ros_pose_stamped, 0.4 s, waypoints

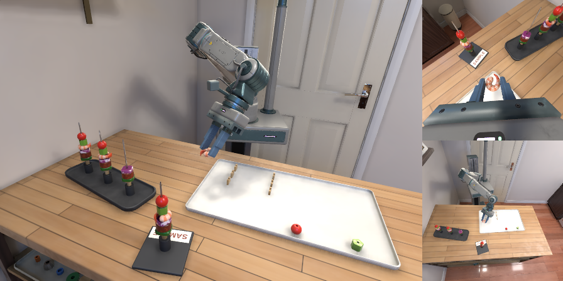R 686 -127 177, 34 -46 -82, -81 -59 0, 33. Camera 1259 -88 471, -90 -5 -42, -7 100 3
pose: {position: {x: 0.6864, y: -0.1272, z: 0.1768}, orientation: {x: 0.850, y: -0.433, z: 0.268, w: 0.134}}
gripper: {position: 0.0328}

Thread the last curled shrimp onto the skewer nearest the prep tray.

pose: {position: {x: 0.6821, y: -0.2311, z: 0.1990}, orientation: {x: 0.774, y: -0.556, z: 0.246, w: 0.176}}
gripper: {position: 0.0321}
